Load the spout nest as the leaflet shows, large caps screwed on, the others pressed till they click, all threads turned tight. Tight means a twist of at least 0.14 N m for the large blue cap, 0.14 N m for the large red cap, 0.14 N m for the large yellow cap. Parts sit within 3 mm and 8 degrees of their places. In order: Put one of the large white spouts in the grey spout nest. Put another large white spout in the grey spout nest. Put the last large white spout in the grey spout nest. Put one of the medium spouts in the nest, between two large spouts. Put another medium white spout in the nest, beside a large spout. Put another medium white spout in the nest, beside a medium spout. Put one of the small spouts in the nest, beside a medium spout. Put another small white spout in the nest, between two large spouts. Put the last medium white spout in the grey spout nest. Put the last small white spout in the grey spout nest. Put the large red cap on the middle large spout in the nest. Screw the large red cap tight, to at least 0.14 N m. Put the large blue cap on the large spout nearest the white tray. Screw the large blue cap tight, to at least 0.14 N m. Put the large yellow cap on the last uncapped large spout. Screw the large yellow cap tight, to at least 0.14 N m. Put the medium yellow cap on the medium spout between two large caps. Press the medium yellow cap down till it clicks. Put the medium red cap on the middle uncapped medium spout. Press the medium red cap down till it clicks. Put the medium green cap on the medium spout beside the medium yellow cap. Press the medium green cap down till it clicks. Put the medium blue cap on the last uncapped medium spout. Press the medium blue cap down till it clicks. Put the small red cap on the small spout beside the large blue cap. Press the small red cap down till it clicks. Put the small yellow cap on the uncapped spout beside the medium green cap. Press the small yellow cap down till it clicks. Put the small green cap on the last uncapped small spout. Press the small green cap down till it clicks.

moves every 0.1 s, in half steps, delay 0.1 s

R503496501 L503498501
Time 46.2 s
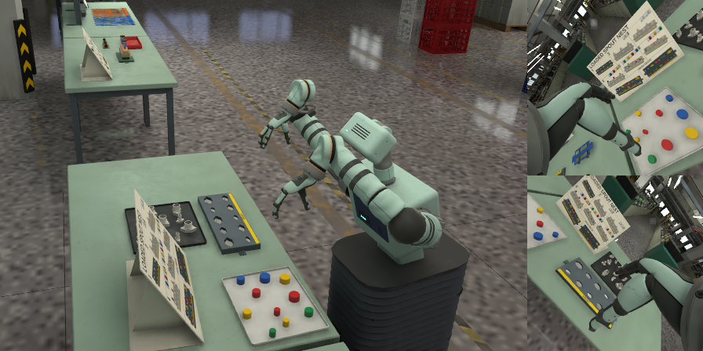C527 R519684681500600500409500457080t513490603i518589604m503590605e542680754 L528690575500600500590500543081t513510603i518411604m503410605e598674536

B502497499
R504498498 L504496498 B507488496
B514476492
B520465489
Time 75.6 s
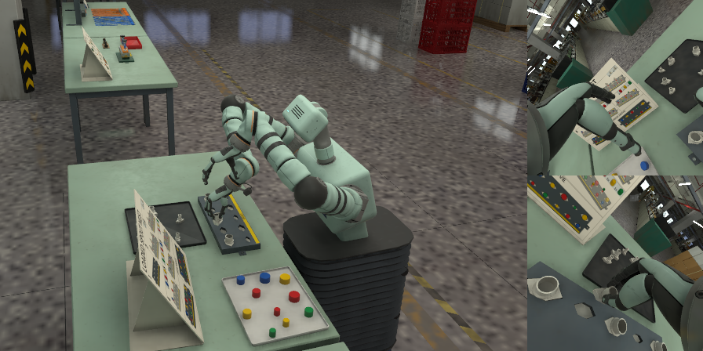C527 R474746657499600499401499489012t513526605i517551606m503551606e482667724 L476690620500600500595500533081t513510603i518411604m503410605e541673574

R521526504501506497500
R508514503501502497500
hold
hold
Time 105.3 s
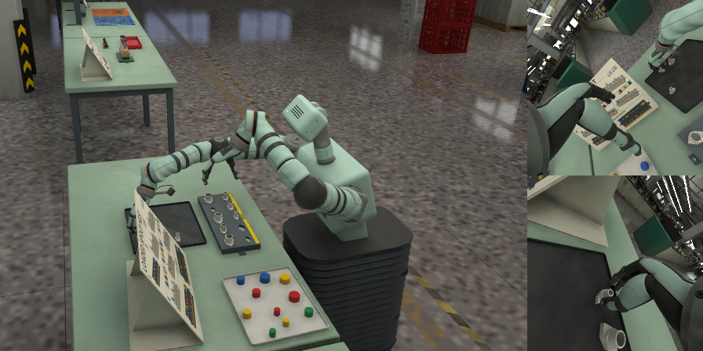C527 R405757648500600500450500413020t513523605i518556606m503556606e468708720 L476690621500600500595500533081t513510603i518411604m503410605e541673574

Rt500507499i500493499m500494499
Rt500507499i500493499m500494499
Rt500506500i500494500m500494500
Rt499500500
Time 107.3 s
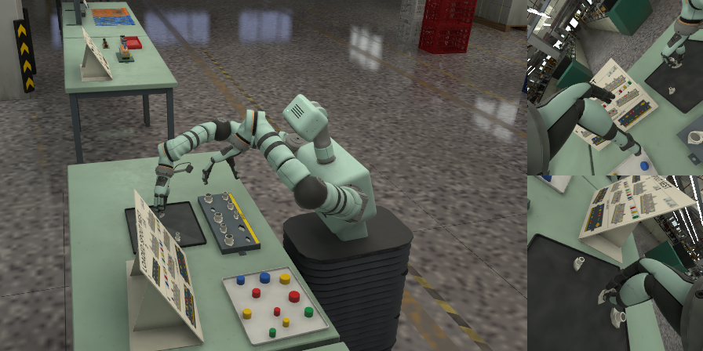C527 R427742665498600499483499402005t513530605i518547605m503549605e469698754 L476690621500600500595500533081t513510603i518411604m503410605e541673574

R594498573500456496500
R594498573502456495500e525502570
R593502572503458497500
R591506568501460497500
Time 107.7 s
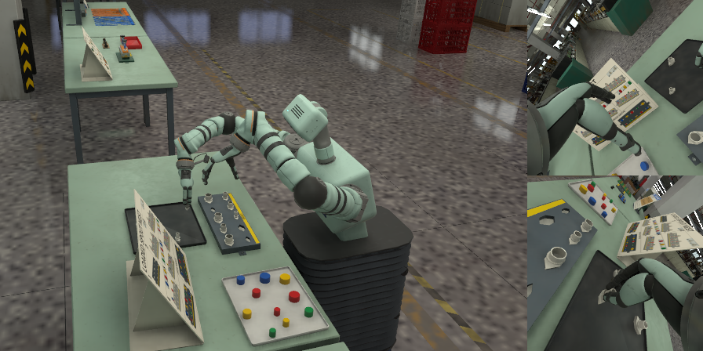C527 R448742681499600499515500401005t513530605i518547605m503549605e476699771 L476690621500600500595500533081t513510603i518411604m503410605e541673574

R579518560501464497500
R561530546501470497500
R538532528501482497500
R518526512t502507498
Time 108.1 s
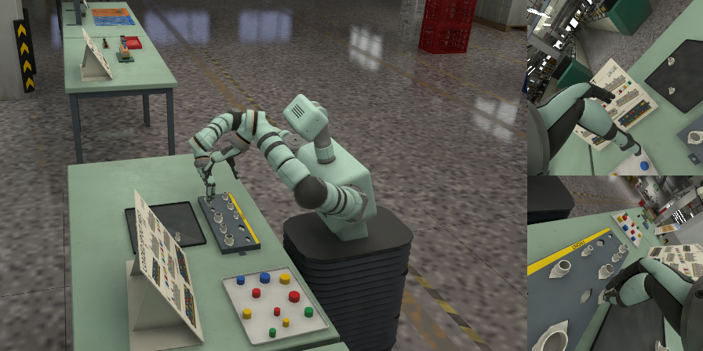C527 R463747692499600499538500407005t513530605i518547605m503549605e481701781 L476690621500600500595500533081t513510603i518411604m503410605e541673574

R508514503501498497500
R504502500501498497500
hold
hold
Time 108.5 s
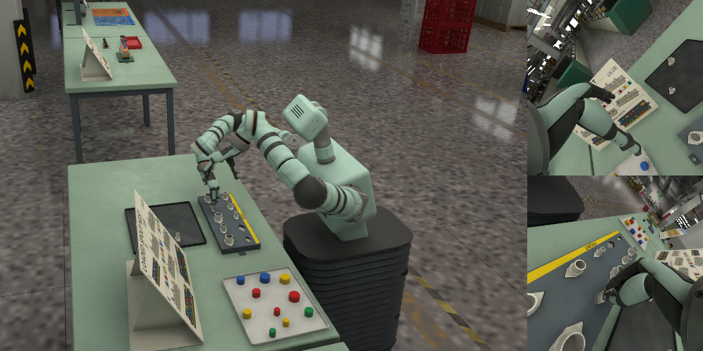C527 R464750693500600500540500408005t514530605i518547605m503549605e481702781 L476690621500600500595500533081t513510603i518411604m503410605e541673574

hold
hold
R499498498
R498498496
hold
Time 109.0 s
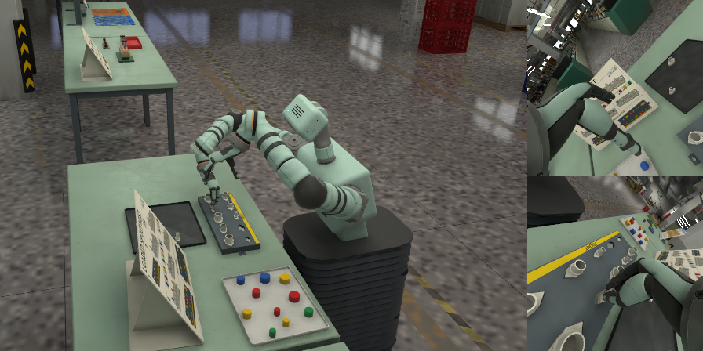C527 R464751693500600500540500408005t514530605i518547605m503549605e480702780 L476690621500600500595500533081t513510603i518411604m503410605e541673574

hold
hold
R505504502501502502500
R507510506503502501500
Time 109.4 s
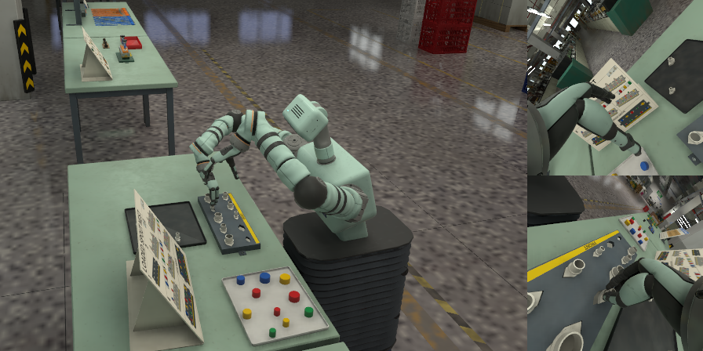C527 R464751693500600500539500408005t514530605i518547605m503549605e481702780 L476690621500600500595500533081t513510603i518411604m503410605e541673574

R506514504
R503514501
R502508499
hold
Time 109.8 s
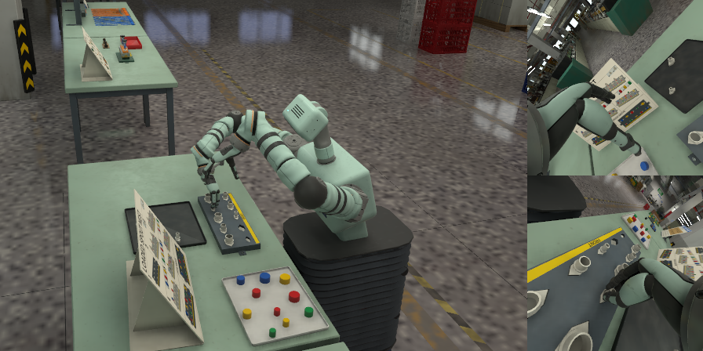C527 R464754694500600501539501408005t514530605i518547605m503548605e480703781 L476690621500600500595500533081t513510603i518411604m503410605e541673574

Rt500507498
hold
Rt500505498i500497499m500498499
Rt500502500i500499500m500499500
Rt500499500i500501500m500501500
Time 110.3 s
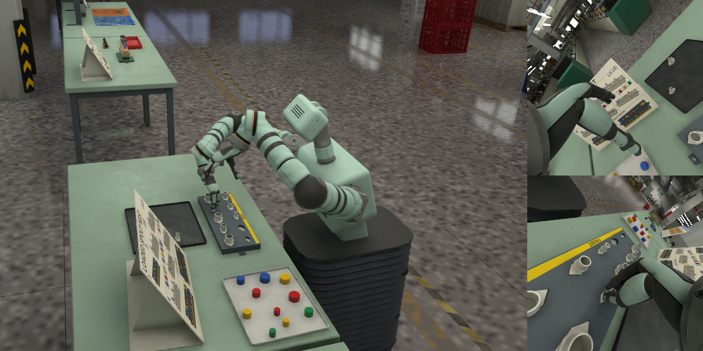C527 R465754693500600501539501408005t513530605i518547605m503548605e480703781 L476690621500600500595500533081t513510603i518411604m503410605e541673574

R503496501t500499500i500501500
R503494501t500498500i500502500m500502500
R502484499t500498500i500503500m500503500
R498470496500502500500t500495500i500506500m500506500
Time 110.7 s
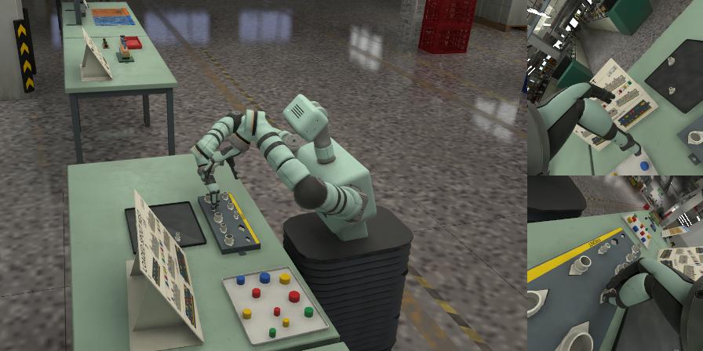C527 R465754694500600501539501408009t513528605i518549606m503550606e481703781 L476690621500600500595500533081t513510603i518411604m503410605e541673574

R478460488500516500500t500490500i500511500m500511500e495480487
R453456476500530500500t500486500i500515500m500514500
R427468461500544500500t500486500i500514500m500513500
R406484453500558500500
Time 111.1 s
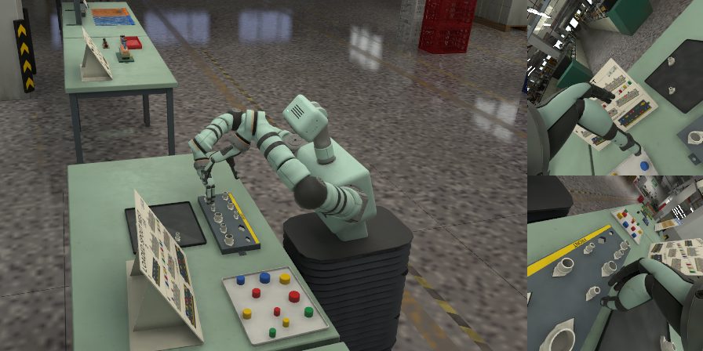C527 R457746690501600501523501403032t513517605i518562606m503563606e478699776 L476690621500600500595500533081t513510603i518411604m503410605e541673574

R398494447499562503500
R398496447500564504500
R398496447499564503500e472492429
R398496447499564503500e475488419
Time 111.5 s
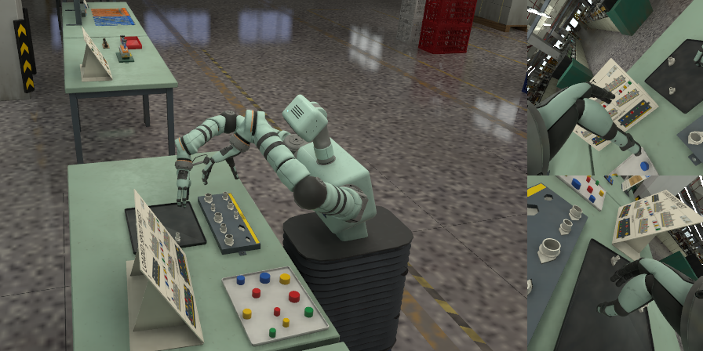C527 R433745679502600501477502403045t513510605i518568606m503568606e472698763 L476690621500600500595500533081t513510603i518411604m503410605e541673574

R398498447500564504500e477490410
R400502449500562506500
R411508453500556504500
R425512462500548504500
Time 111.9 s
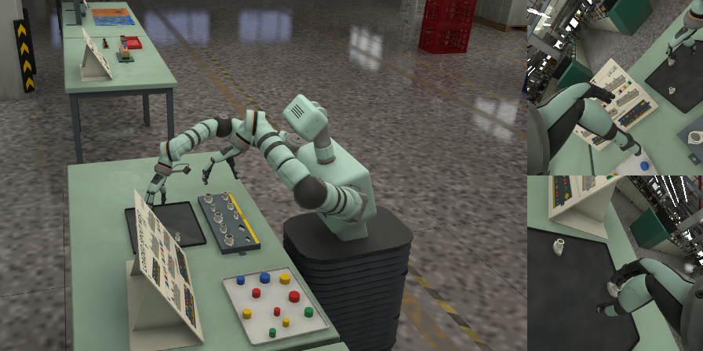C527 R411745668502600501435502424045t513510605i518568606m503569606e468697743 L476690621500600500595500533081t513510603i518411604m503410605e541673574

R453518476500532504500
R480518489500516504500
R495512498
hold
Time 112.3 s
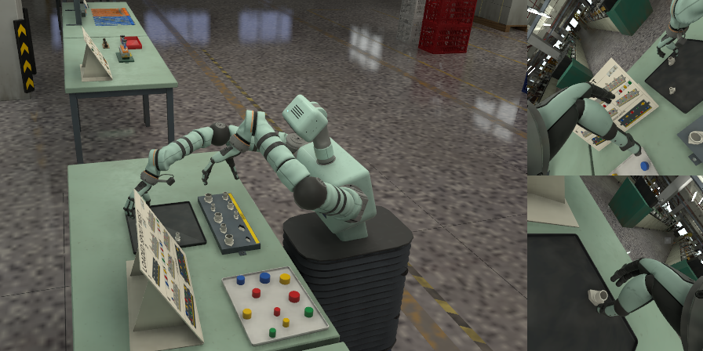C527 R401749663501600500421501439045t513510605i518568606m503569606e467699734 L476690621500600500595500533081t513510603i518411604m503410605e541673574

hold
hold
hold
hold
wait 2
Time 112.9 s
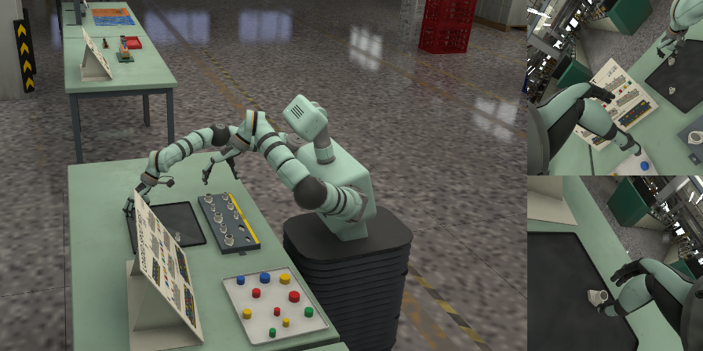C527 R401750663500600500421500439045t513510605i518568606m503569606e467699734 L476690621500600500595500533081t513510603i518411604m503410605e541673574

R503510503t500505500i499495500m500495500
R503524503499500503500
R503528501i500495500m500494500
R503524501t499506500i500494500m500494500
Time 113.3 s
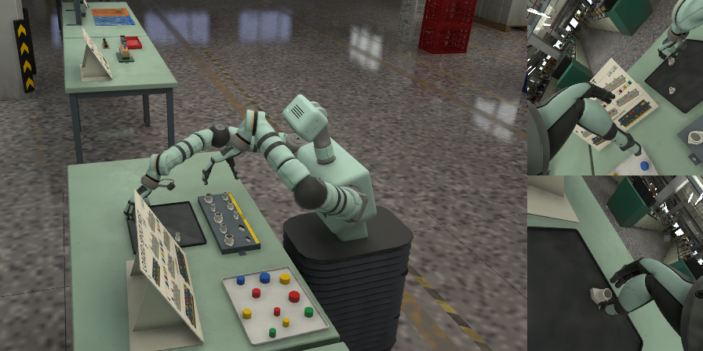C527 R401754663499600500421499439038t513514605i517564606m503564606e467701735 L476690621500600500595500533081t513510603i518411604m503410605e541673574

R504512500i500494500m500494500
Rt500506500i500494500m500494500
Rt500507500i500494500m500494500
Rt500507500i500494500m500494500
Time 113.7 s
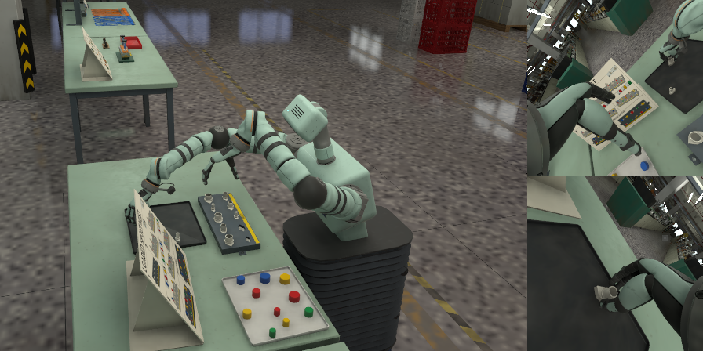C527 R401757663499600500421499439023t513520605i518556606m503556606e466702735 L476690621500600500595500533081t513510603i518411604m503410605e541673574

Rt500507499i500493499m500494499
Rt500507499i500493499m500494499
Rt500503500i500494500m500495500
R503496501t500505499i500498500m500499500
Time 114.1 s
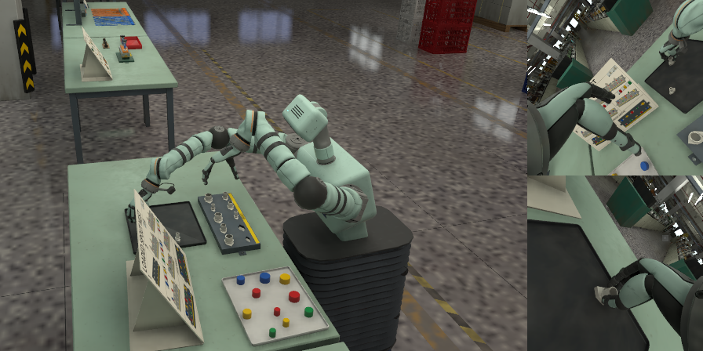C527 R401757663499600500421499439013t513525605i518550606m503551606e466702735 L476690621500600500595500533081t513510603i518411604m503410605e541673574

Rt501509497i500497498m500499499
Rt501510497
Rt500510497i499494498m500495498
R503494501t500509498
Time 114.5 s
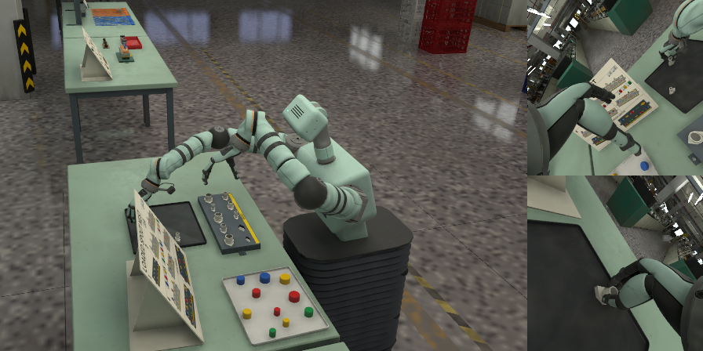C527 R401757663499600500421499439012t513527605i518551605m503552606e466702735 L476690621500600500595500533081t513510603i518411604m503410605e541673574

R503484501
R505468502
R514444503e504470500
R529428501500502500500
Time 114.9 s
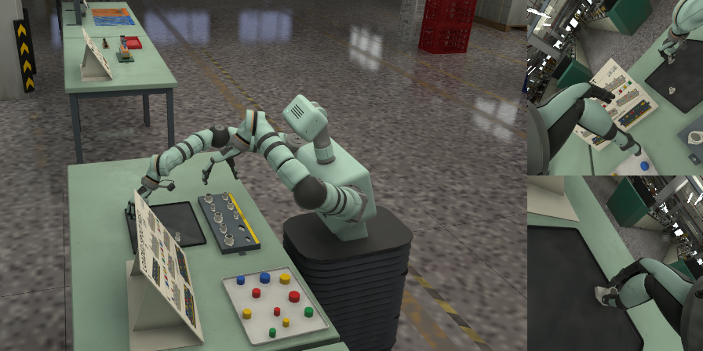C527 R401752663499600500421499439012t513526605i517550605m503551605e467701735 L476690621500600500595500533081t513510603i518411604m503410605e541673574

R565442501500506500500
R602468501500508500500
R618484502499510498500
R622494501501510497500
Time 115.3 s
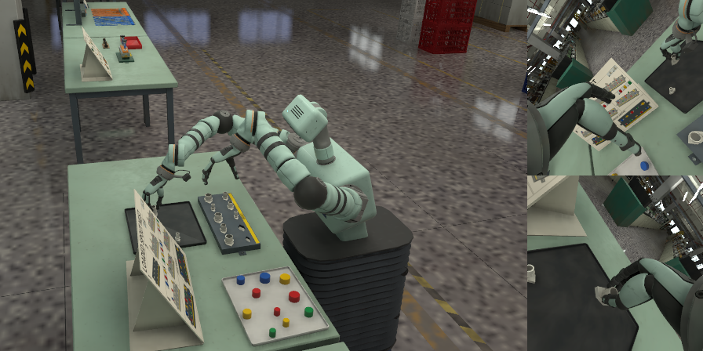C527 R421742663498600499418498443011t513526605i517550605m503551605e471686744 L476690621500600500595500533081t513510603i518411604m503410605e541673574

R622498501501510497500e518458512
R622498501501508497500e518460501
R622498501501508497500e517464493
R622500501501510497500
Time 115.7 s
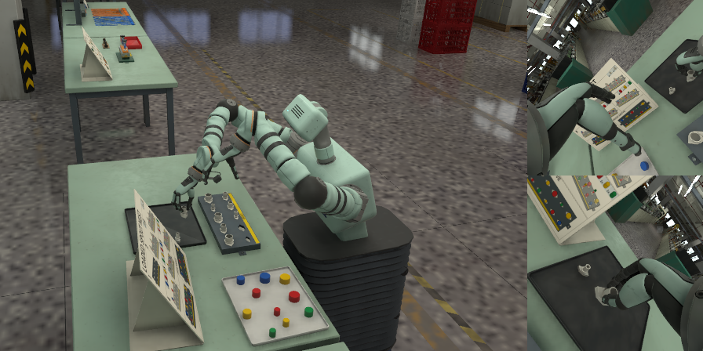C527 R448742663498600500414498449011t513526605i517550605m503551605e475677747 L476690621500600500595500533081t513510603i518411604m503410605e541673574

R622498501501510497500
R622498501501510497500
R622502501501510497500
R617506501502508499500
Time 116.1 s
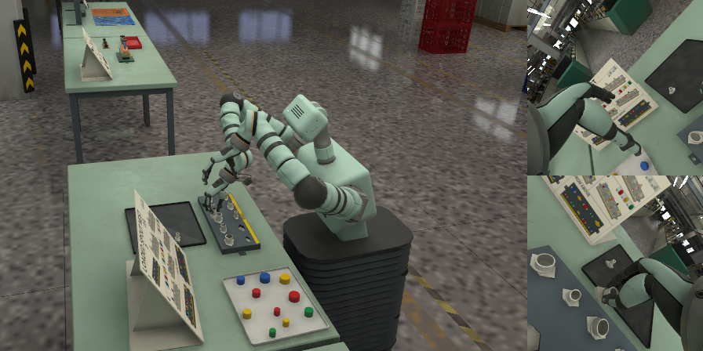C527 R474742662499600499410499456011t513526605i517550605m503551605e480668740 L476690621500600500595500533081t513510603i518411604m503410605e541673574

R602518501502508499500
R585528501501506497500
R553530502501504497500
R522526501
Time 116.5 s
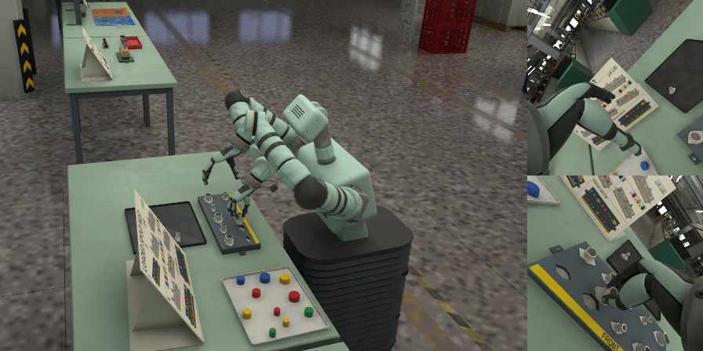C527 R492748662499600500408499461011t513526605i517550605m503551605e484663726 L476690620500600500595500533081t513510603i518411604m503410605e541673574

R507514501
hold
hold
hold
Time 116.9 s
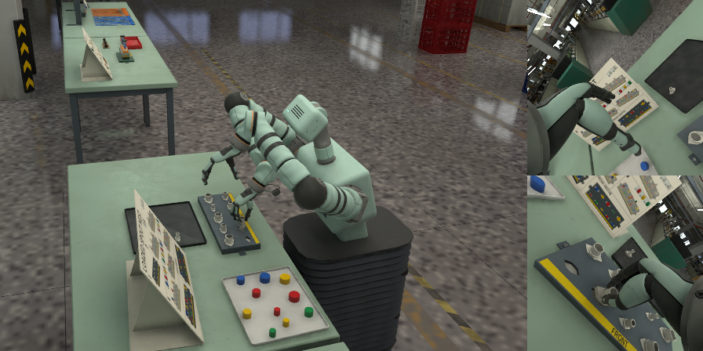C527 R493750662500600500408500461011t513526605i517550605m503551605e484664724 L476690621500600500595500533081t513510603i518411604m503410605e541673574

R503502501498496501500
R502506499498492501500
R502510499500492500500
R503514501
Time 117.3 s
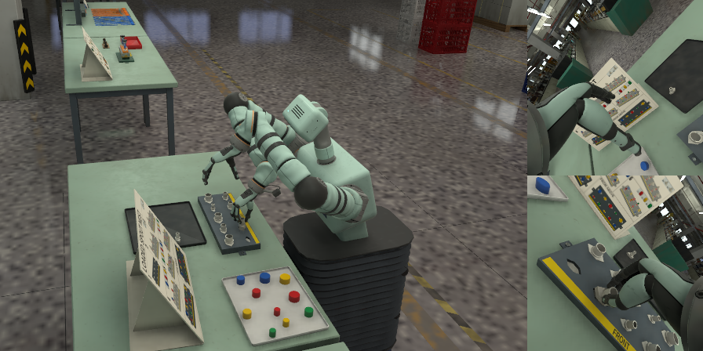C527 R493752662499600500410499457011t513526605i517550605m503551605e482666725 L476690620500600500595500533081t513510603i518411604m503410605e541673574

R503514501
R501510502t499510498
R502504504
hold
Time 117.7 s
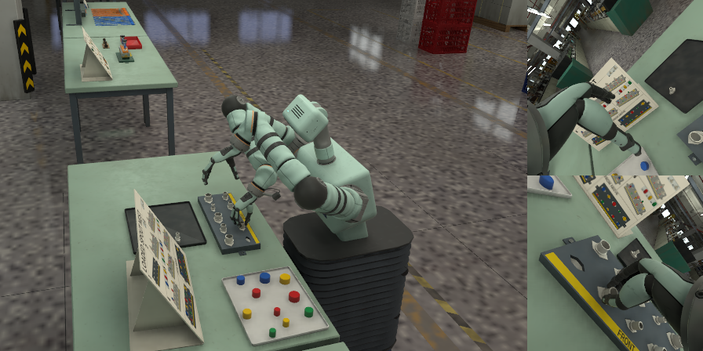C527 R493755662499600500410499456011t512526605i517550605m503551605e481667723 L476690620500600500595500533081t513510603i518411604m503410605e541673574

hold
Rt500507498i500496499m501497499
Rt500502500i500499500m500499500
Rt500499500i500501500m500501500
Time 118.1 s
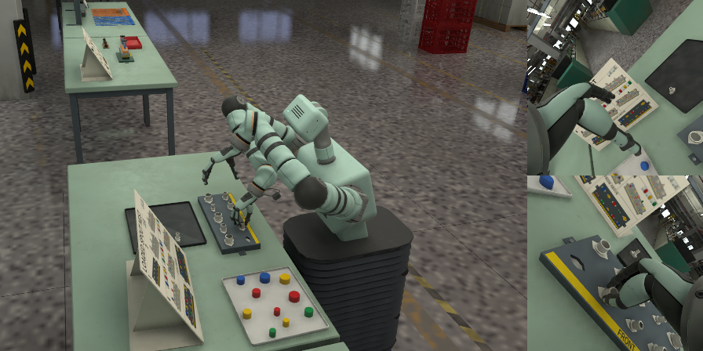C527 R493754662499600500410499456012t512526605i518550606m503552606e481667723 L476690620500600500595500533081t513510603i518411604m503410605e541673574

R503496501t500499500i500501500
R503484501t500498500i500502500m500502500
R497472499t500498500i500502500m500502500
R474460494500496500500t500494499i500505499m500506499
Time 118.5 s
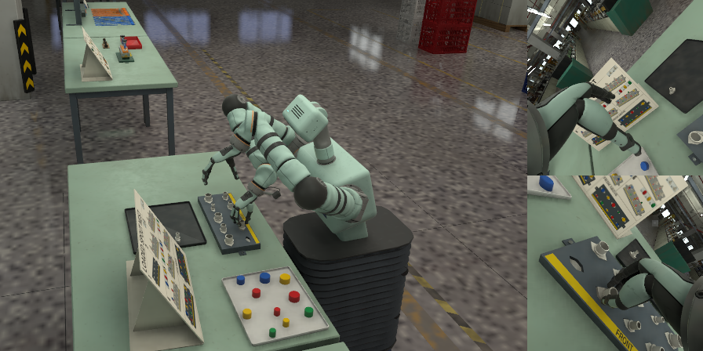C527 R492752662499600500410499456016t512524606i518552606m503554606e482666725 L476690620500600500595500533081t513510603i518411604m503410605e541673574

R447456483500492500500t500491499i500510500m500510500
R417468474500488500500t500490499i500512500m500511500
R398484469500486500500m501507500
R390494466498486501500t500497500i500504500
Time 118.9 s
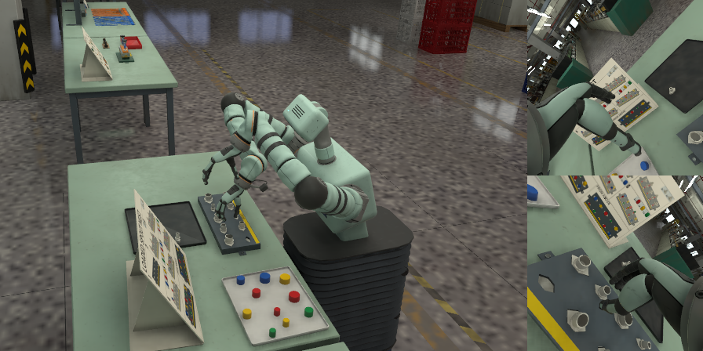C527 R475745656500600501414500449037t512514605i518564606m503565606e478670734 L476690621500600500595500533081t513510603i518411604m503410605e541674574

R389498464498484501500e473546509
R392498465498484501500
R395500466499486503500
R404508469499486503500
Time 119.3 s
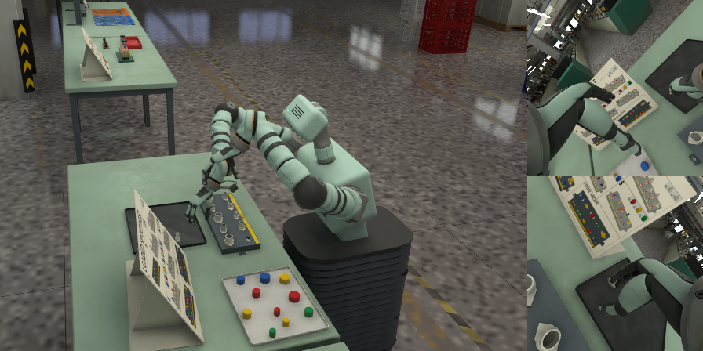C527 R450745648501600501421501439039t512513605i518565606m504565605e473680735 L476690621500600500595500533081t513510603i518411604m503410605e541673574

R420518475496488502500
R450520484496494502500
R477520492499498503500
R495510498
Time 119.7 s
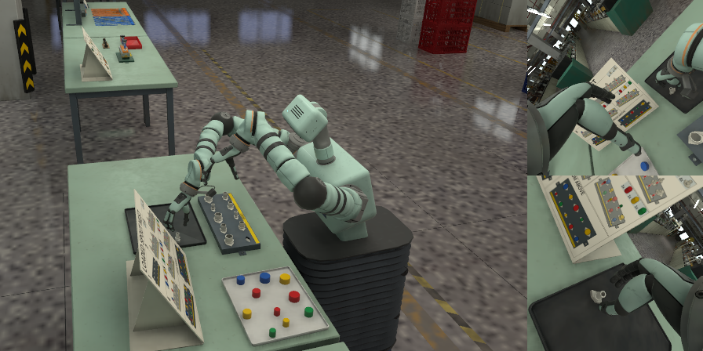C527 R438750645500600500424500435039t512514605i518565606m504565605e470688731 L476690621500600500595500533081t513510603i518411604m503410605e541673574

hold
R503498501
hold
hold
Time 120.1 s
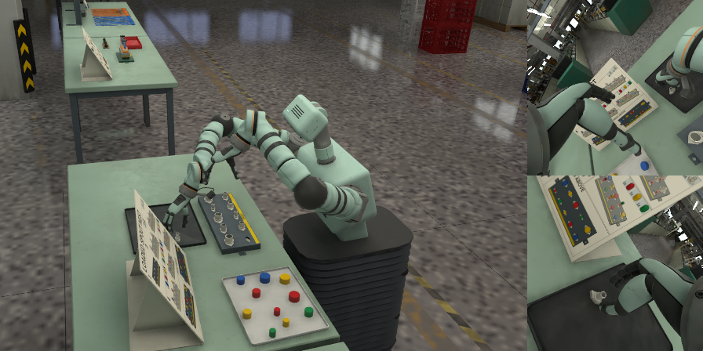C527 R438751645500600500424500435039t512514605i518565606m504565605e470688731 L476690621500600500595500533081t513510603i518411604m503410605e541673574

hold
R503510501t501507500i500494500m500495500
R503522501
R503526501t500507500i500494500m500495500
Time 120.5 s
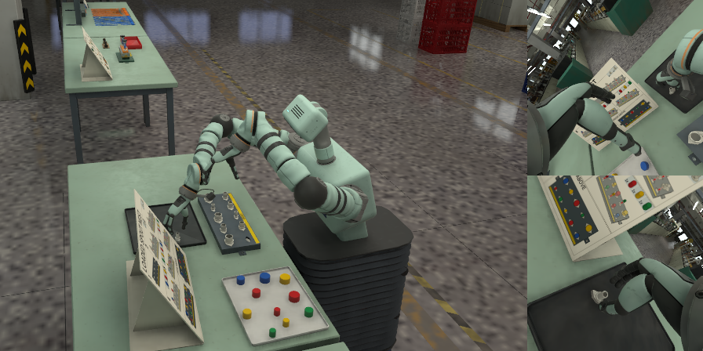C527 R438753644500600500424500435031t513518605i518561606m504562605e469690731 L476690621500600500595500533081t513510603i518411604m503410605e541673574

R503524501t500506500i500494500m500495500
R503512501t500505500i500494500m500495500
Rt500505500i500494500m500495500
R503496501t500505500i500494500m500495500
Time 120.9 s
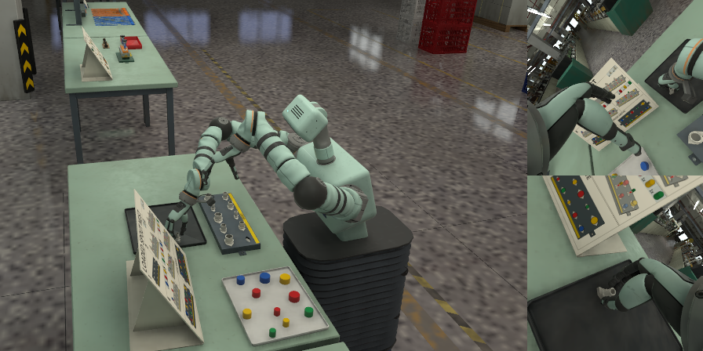C527 R438757644500600500424500435018t513524605i518554606m504556605e469692731 L476690621500600500595500533081t513510603i518411604m503410605e541673574

Rt500505500i500494500m500495500
Rt500506500i500493500m500495500
Rt500506500i500493500m500495500
Rt500501500i500498500m500495500
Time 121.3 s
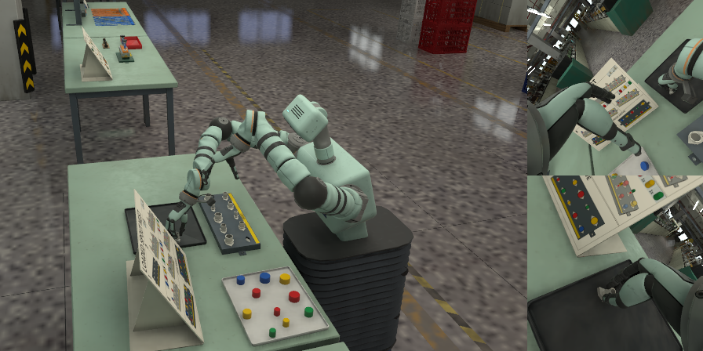C527 R438757644500600500424500435008t513529605i518548607m504550605e469692731 L476690621500600500595500533081t513510603i518411604m503410605e541673574

Rt500500499i500499499m500495500
Rt500505498i500494498m500499499
Rt501510497i500492498
hold
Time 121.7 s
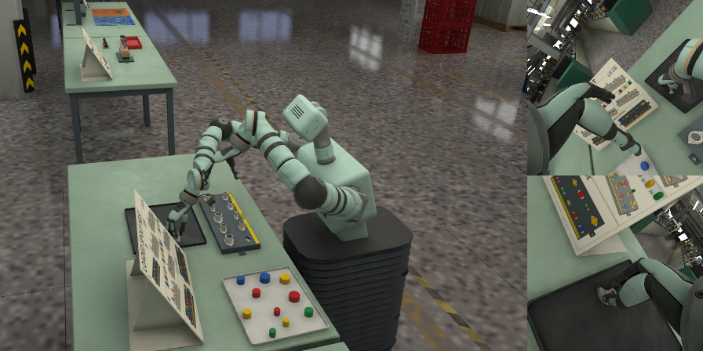C527 R438757644500600500424500435005t512529605i518546606m504549605e469692731 L476690621500600500595500533081t513510603i518411604m503410605e541673574

R503496501t501508498i499495498m500499499
R503486501m500497499
R503470501t500505499i499498499m500495498
R505444502t500504499i500498499m500496498
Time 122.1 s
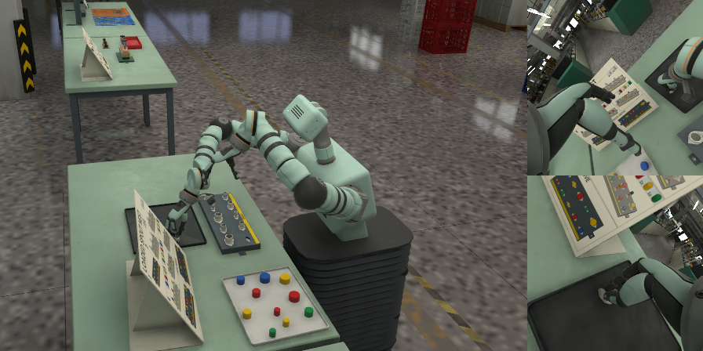C527 R438754644500600500424500435002t513532604i518542605m503550606e469690731 L476690621500600500595500533081t513510603i518411604m503410605e541673574

R518428506e512460504
R554442510500502500500
R592468513500506500500
R610486510500510500500t499504499m501496499
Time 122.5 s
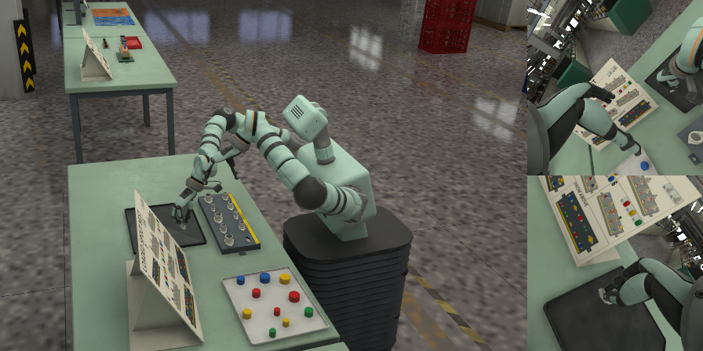C527 R449743646499600499423499436001t513532604i518542604m503550605e473680734 L476690621500600500595500533081t513510603i518411604m503410605e541673574

R617494505502510499500t499505499i499497500
R619498500502508499500
R618500498502508499500
R616502497501510497500
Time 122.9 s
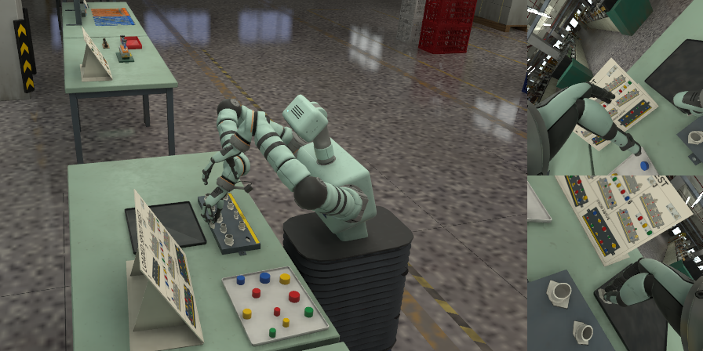C527 R475743646499600500419499442002t512531605i517541605m504550606e479671727 L476690620500600500595500533081t513510603i518411604m503410605e541673574

R613508496499510498500e541462437
R601520497500508500500
R580528499502506499500
R548528501
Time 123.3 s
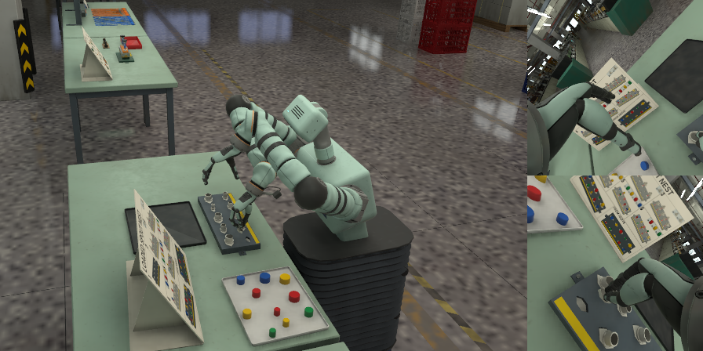C527 R496747644499600500415499448002t512531605i517541605m504550606e487664713 L476690620500600500595500533081t513510603i518411604m503410605e541674574

R520524502
R505512502499500498500
R502502504
hold
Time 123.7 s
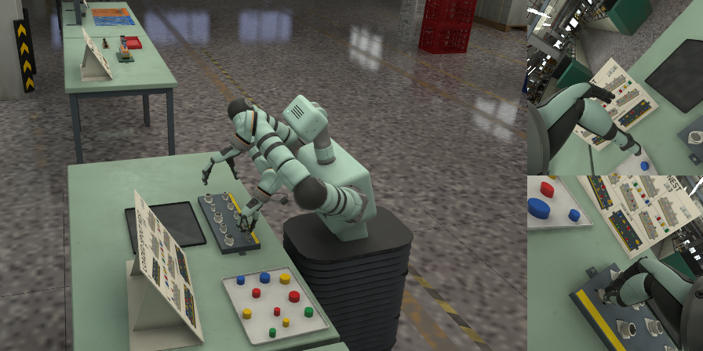C527 R498751644500600500415500448002t512531605i517541605m504550606e488665710 L476690620500600500595500533081t513510603i518411604m503410605e541674574

hold
hold
hold
hold
R498496501
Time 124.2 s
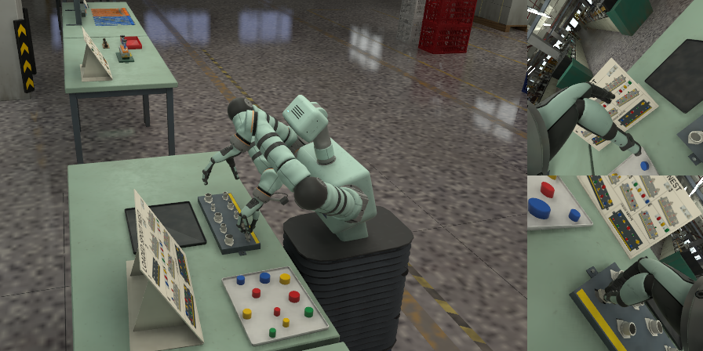C527 R499751644500600500415500448002t512531605i517541605m504550606e488665710 L476690620500600500595500533081t513510603i518411604m503410605e541674574

hold
R501498502
hold
Rt501506498m500495498
R503498501501504502500
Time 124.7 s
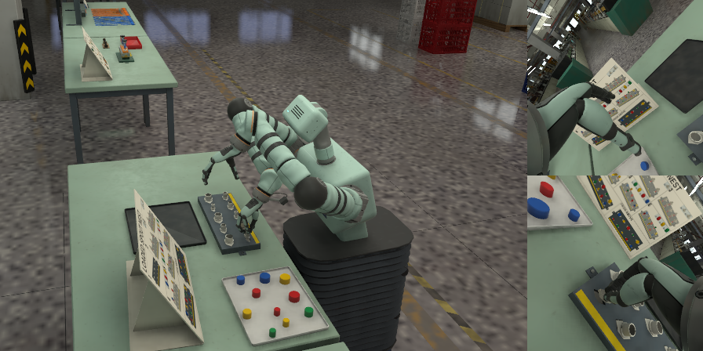C527 R498751644500600500415500448002t512531605i517541605m504550606e487665711 L476690620500600500595500533081t513510603i518411604m503410605e541674574

R504500500503512501500
R506504498504518500500
R506506498505518502500
R506510498503514503500
